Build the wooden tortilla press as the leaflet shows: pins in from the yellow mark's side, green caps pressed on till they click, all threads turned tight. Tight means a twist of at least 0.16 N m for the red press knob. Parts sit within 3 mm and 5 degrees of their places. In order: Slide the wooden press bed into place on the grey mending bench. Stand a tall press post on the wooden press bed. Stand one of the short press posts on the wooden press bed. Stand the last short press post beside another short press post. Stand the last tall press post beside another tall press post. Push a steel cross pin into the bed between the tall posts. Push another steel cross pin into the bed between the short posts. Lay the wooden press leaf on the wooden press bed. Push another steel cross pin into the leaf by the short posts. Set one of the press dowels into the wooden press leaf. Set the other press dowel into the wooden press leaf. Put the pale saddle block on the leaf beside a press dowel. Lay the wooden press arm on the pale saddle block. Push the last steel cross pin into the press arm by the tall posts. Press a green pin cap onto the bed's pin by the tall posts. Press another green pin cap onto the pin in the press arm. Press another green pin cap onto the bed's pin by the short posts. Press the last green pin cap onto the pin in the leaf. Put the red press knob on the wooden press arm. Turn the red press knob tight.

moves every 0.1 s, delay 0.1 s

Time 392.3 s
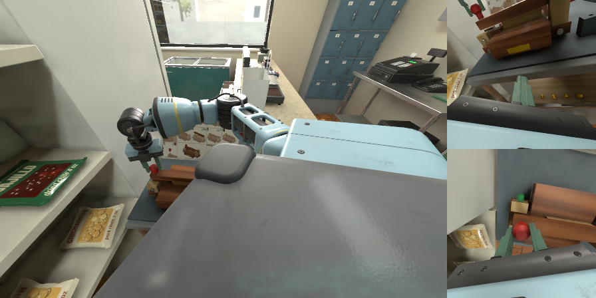C541 R435611350500600500600500509032e512553362 L463641295486538592586551492000e430609181 E438541

R500500500500554500500
R500500500500552500500
R500500499500543500500
R500500499500531500500e500498501
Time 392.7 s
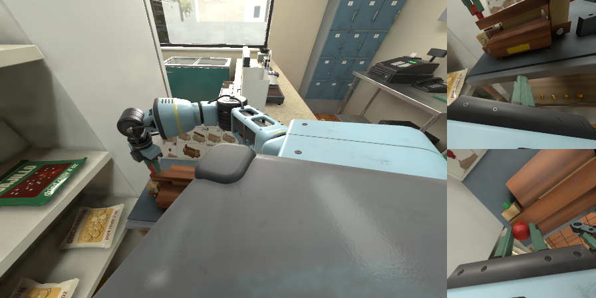C541 R435611350500600500577500436032e512554362 L463641295486538592586551492000e430609181 E438541

R500500500500518500500
R500500500500508500500
R500500500
hold
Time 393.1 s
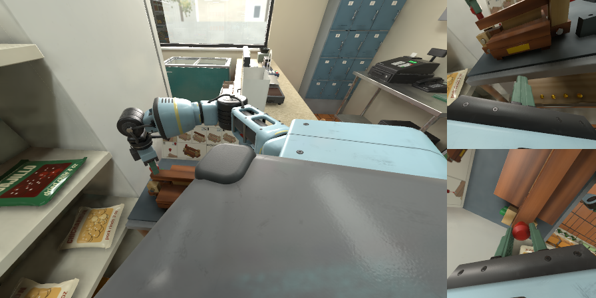C541 R436611350500600500560500420032e512553362 L464641295486538592586551492000e430609181 E438541

hold
R500500500500500500510
hold
hold
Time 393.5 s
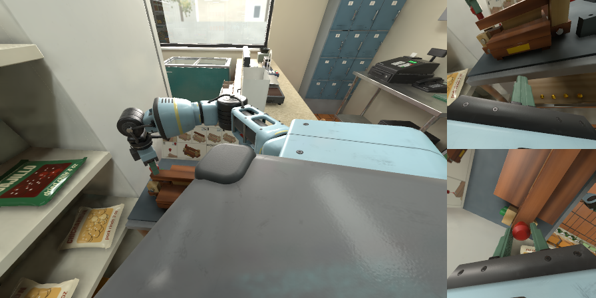C541 R436611350500600500560500420042e512553362 L464641295486538592586551492000e430609181 E438541

hold
R500500500500495500500
R500500500500487500500
R500500500500475500500
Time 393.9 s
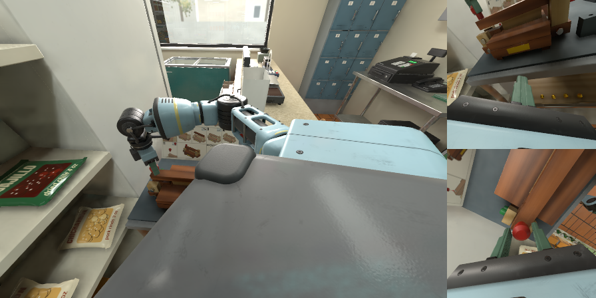C541 R436611350500600500567500426042e512553362 L464641295486538592586551492000e430609181 E438541

R500500500500462500500
R500500500500453500500
R500500500500448500500
R500500500500446500500
